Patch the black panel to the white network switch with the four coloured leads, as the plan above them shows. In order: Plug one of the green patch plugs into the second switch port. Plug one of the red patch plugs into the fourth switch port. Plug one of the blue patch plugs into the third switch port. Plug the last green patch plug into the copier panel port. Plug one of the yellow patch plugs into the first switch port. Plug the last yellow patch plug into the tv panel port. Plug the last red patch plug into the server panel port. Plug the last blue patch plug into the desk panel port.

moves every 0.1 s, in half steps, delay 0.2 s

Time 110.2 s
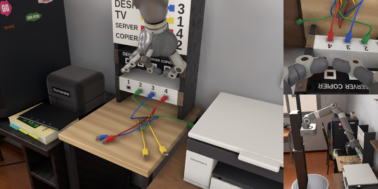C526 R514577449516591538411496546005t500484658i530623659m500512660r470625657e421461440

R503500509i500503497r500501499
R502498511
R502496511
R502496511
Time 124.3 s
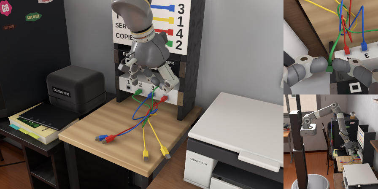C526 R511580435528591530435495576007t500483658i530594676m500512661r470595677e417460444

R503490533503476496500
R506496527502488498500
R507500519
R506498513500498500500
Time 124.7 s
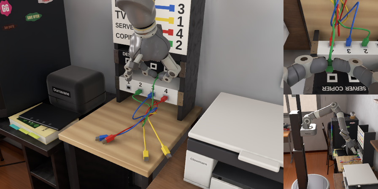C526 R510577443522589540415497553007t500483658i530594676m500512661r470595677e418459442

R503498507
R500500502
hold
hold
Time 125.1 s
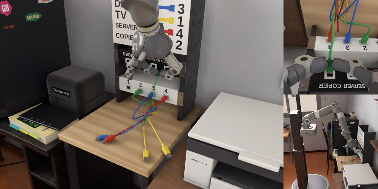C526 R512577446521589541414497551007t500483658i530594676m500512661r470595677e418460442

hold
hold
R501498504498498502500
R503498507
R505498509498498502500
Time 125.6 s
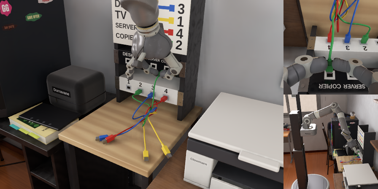C526 R511577446521589541414497551007t500483658i530594676m500512660r470595677e418460442

R504498511
R505500509
R505500509
R505500507
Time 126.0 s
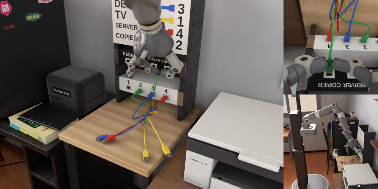C526 R512576448520589540413497550007t500483658i530594676m500512661r470595677e419461442

R503500507
R503500507500498500500
R503498507500496500500
R503500505500494500500
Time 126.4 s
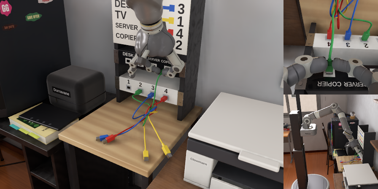C526 R513576450520589540413497550007t500483658i530594676m500512660r470595677e419461443

R503500507500492500500
R502498511500490500500
R504498513500490500500
R504498511500490500500
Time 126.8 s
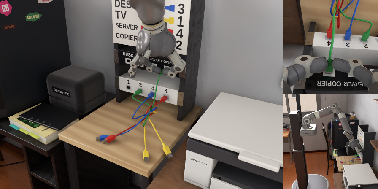C526 R514577450518590541411497546007t500483658i530594676m500512660r470595677e420462442

R504500511500490500500
R504500515502492500500
R503498519
R504498523
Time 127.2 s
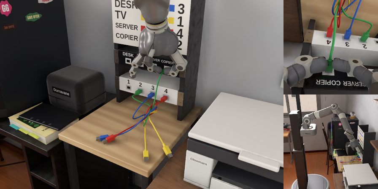C526 R515576451515590541408497540007t500482658i530594676m500512660r470595677e422463441

R504500523
R506500523
R508500526
R508500526500498498500
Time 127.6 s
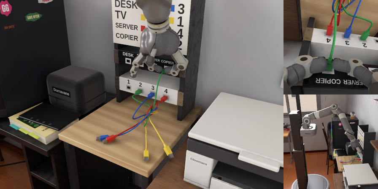C526 R515576452514590542408496539007t500482658i530594676m500513660r470595677e422464441

hold
hold
hold
hold
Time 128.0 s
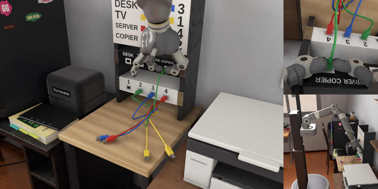C526 R516576453515590542408497539008t500482658i530594676m500513660r470595677e422464441

R505500519500494500500
R507500519500490500500
R507500519500490500500
R505500519500490498500
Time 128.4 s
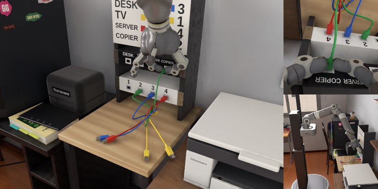C526 R516576453514590542407497538008t500482658i530594676m500513660r470595677e423464441

hold
hold
R507500521
R506500523
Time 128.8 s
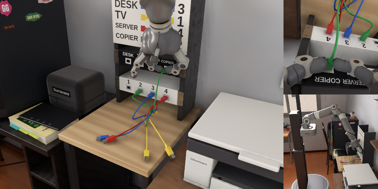C526 R516576453512589543406497533008t500482658i530594676m500514660r470595677e424464440

R508500526
R509500528
hold
hold
R509500528
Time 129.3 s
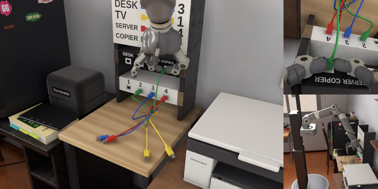C526 R516576454512590543406497533008t500483658i530594676m500514660r470595677e424465440

R511500530
R511500530
R513500531
hold
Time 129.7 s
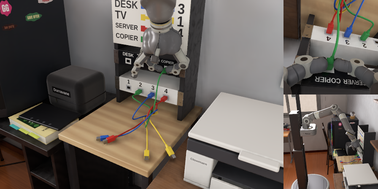C526 R516576454512590543406497533009t500483657i530594676m500515660r470595677e424465440

R508502524
hold
hold
hold
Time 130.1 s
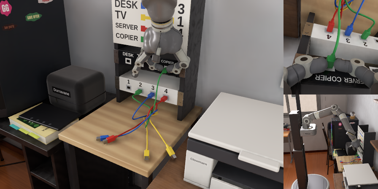C526 R517576455512590543405497532009t500483657i530594676m500515660r470595676e424465440

hold
hold
hold
hold
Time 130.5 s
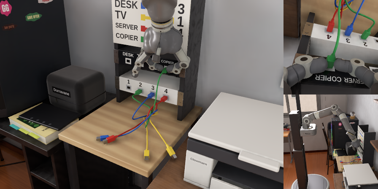C526 R517576455512590543405497532009t500483657i530594676m500515660r470595676e424465440

hold
hold
R503502517e497508508
R498502510
R495502503
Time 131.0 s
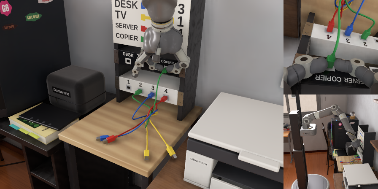C526 R517576455512590543405497532009t500483658i530594676m500515660r470595676e424465440

R492502499t500510495m500482491
Rt500504498m500494497
Rt500500499m500501500
Rt500499499m500503500
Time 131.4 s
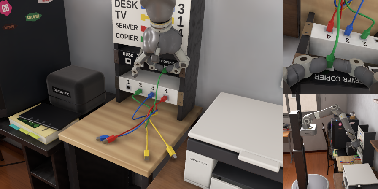C526 R516576455513589543405498532009t500481659i530594676m500514660r470595676e423465441

Rt500498499m500504500
R498502498t500496499m500505500
R498500500t500494500i500515492m500506500r500515492
R500500500t500495500i500519489m500505500r500522487
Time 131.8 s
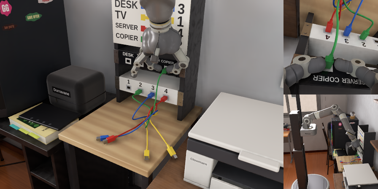C526 R516576455512589543405497532015t500479658i530594676m500517660r470595676e423465441

Rt500498500i500522486r500522486
Ri500515489r500514490
R498498498i500511492r500508493
R493496491i500506495r500505496
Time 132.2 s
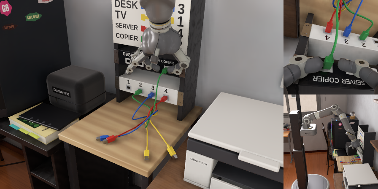C526 R516576455512589543405497532024t500475658i530616664m500522660r470618663e423465441

R487494480i500504497r500504496
R474490459500498502500
R461486443498496502500r500505496
R449488432495490505500
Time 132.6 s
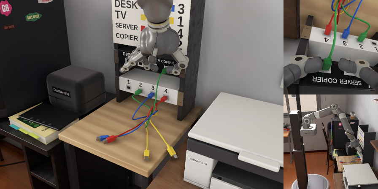C526 R514575452512589543405497532025t500475658i530624657m500523660r470621660e423463440

R434498432491482507500r500503497
R430508435488476508500e489492504
R428516443488472508500
R446516460491474507500
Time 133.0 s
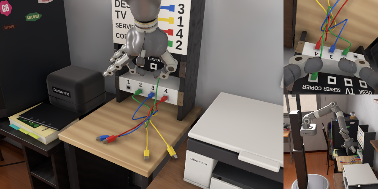C526 R501574437505592540403496522025t500475658i530625657m500523660r470625657e420457439

R466512476495482503500
R484508489498490502500
hold
hold
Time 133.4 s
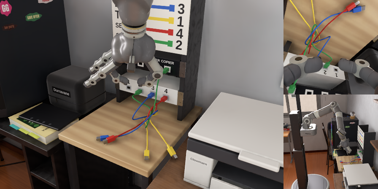C526 R491577429496593535400494507025t500475658i530625657m500523660r470625657e419457440

hold
R499502494502510500500
R498506486504524501500
R500508474508542499500
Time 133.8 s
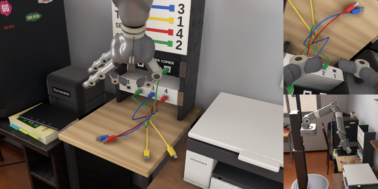C526 R490577429496594535400493507025t500475658i530625657m500523660r470625657e419457440

R500512464511558498500
R499514455513570496500e497484491
R500516453513576494500e494486497
R499516455512576492500
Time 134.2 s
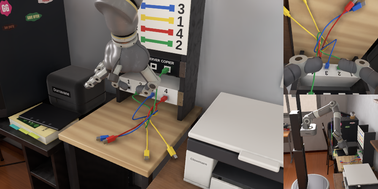C526 R491580422511591540410492542025t500475658i530625657m500523660r470625657e420454437

R501516460508574491500
R504518464505574493500
R509520473503576492500e468508531
R512522480501578494500e460516542
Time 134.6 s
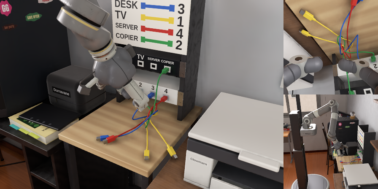C526 R492583412538587533447491585025t500475658i530625657m500523660r470625657e418451437

R515522486499578496500
R516522489499576496500
R516524489498576498500
R517526493496578499500
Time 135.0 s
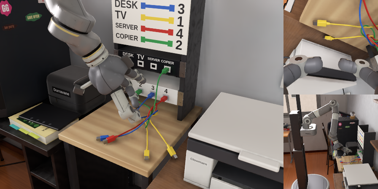C526 R495588407553585506504490599025t500475658i530625657m500523660r470625657e411453443

R519524495496576499500
R518526501498572500500
R519528507502568500500
R520530514504568503500
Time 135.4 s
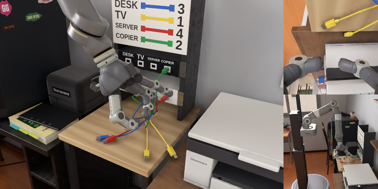C526 R498594404547584475559491581025t500475658i530625657m500523660r470625657e412454444

R520534516505568505500
R514538515507560505500
R510538510508548503500
R505530505508530501500
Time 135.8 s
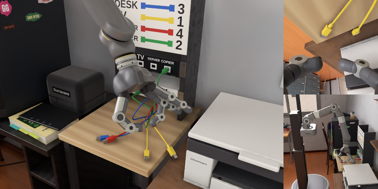C526 R501601406527586457591491540025t500475658i530625657m500523660r470625657e423460438

R502522502508514501500
R502510500504506501500
hold
R500500500
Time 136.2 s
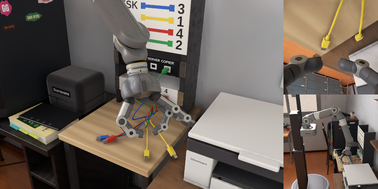C526 R502608407516589457598492520025t500475658i530625657m500523660r470625657e430467434

hold
R500502500
R500512500502500500500
R500524500504502501500
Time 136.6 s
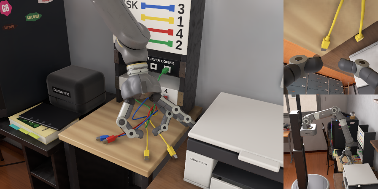C526 R502608407516589457598491520025t500475658i530625657m500523660r470625657e431468434

R502538500504504501500
R502548502502504500500
R498546502502502500500
R498534500
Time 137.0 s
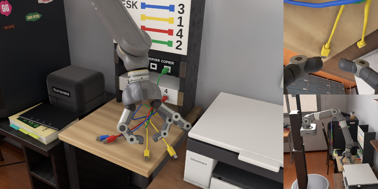C526 R502614407515590459598492517025t500475658i530625657m500523660r470625657e433471433

R500522498
R500512500
R500506500
Rt500504500m500496500
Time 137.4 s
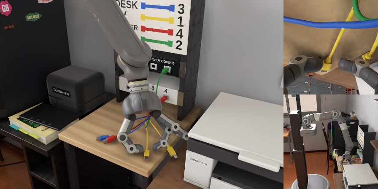C526 R502621408515590459598492517025t500475658i530625657m500523660r470625657e435478434

R500502500m500495500
Rt500504501m500495500
Rt500503501m500495500
Rt500503501m500495500
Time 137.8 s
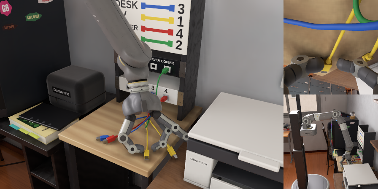C526 R502621408515590459598492517018t500478657i530625657m500519660r470625657e435478434

Rt500503500m500495500
Rt500504500m500495500
Rt500504500m500495500
Rt500501499m500497498r500499501
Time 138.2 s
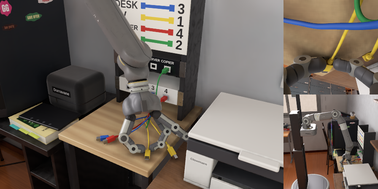C526 R502621408515590459598492517009t500481658i530625657m500513660r470625657e435478434

Rt500505497i500497503m500490493r500494505
Rt500509495i500493506m500483489r500493506
Rt500510494i500491507m500482489r500492506
Rt500512494i500492506m500481489r500492506
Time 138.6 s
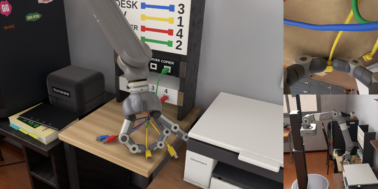C526 R502621408515590459598492517007t500482657i530623658m500512660r470622660e435478434

Ri500492506r500492506
Ri500492505r500492505
Rt500512493i500492505r500492505
Ri500492505m500481488r500492505
